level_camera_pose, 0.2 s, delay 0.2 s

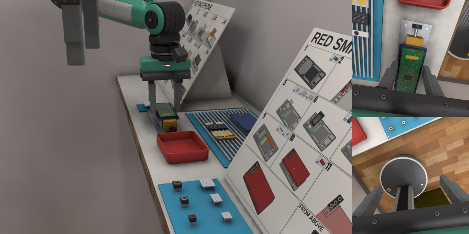R -125 100 576, 0 100 0, 2 0 -100, 110. L -25 308 952, 0 100 1, -98 0 -21, 47. Camera 356, 0 33 94, 100 0 0
R469525394500600500502500400110 L494577488500600501402500479047

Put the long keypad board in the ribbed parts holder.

L494577488500600501402500479036
